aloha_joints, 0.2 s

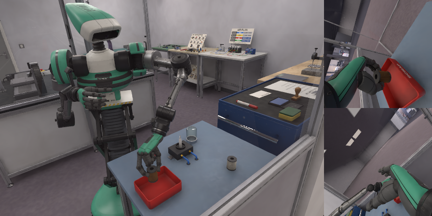R joints 7 10 -20 137 33 -47 73, 420 36 353, 16 99 -4, 98 -15 8, 96, tips 15 -12 123, 21 106 124, 4 106 125, -13 107 122, -28 104 102. L joints 93 43 -111 78 113 -27 -62, 623 169 96, 41 10 -91, -27 96 -2, 31, tips 14 -24 124, 24 -71 125, 6 -70 125, -10 -42 56, -22 -42 51. Torso joints 330. Base. Camera 1204 127 611, -90 15 -41, 20 98 -7
[1.616, 0.751, -1.941, 1.356, 1.978, -0.464, -1.085, 0.32, 0.014, -0.024, 0.124, 0.024, -0.071, 0.125, 0.006, -0.070, 0.125, -0.010, -0.042, 0.056, -0.022, -0.042, 0.051, 0.127, 0.169, -0.349, 2.393, 0.584, -0.826, 1.271, 1.00, 0.015, -0.012, 0.123, 0.021, 0.106, 0.124, 0.004, 0.106, 0.125, -0.013, 0.107, 0.122, -0.028, 0.104, 0.102, 0.330, 0.000, 0.000, 0.000]

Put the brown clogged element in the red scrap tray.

[1.613, 0.779, -1.952, 1.391, 1.962, -0.446, -1.078, 0.17, 0.016, -0.043, 0.119, 0.023, -0.060, 0.122, 0.006, -0.061, 0.123, -0.010, -0.042, 0.056, -0.021, -0.042, 0.051, 0.127, 0.169, -0.350, 2.394, 0.583, -0.826, 1.271, 1.00, 0.015, -0.012, 0.123, 0.021, 0.106, 0.124, 0.004, 0.106, 0.125, -0.013, 0.107, 0.122, -0.028, 0.104, 0.102, 0.330, 0.000, 0.000, 0.000]
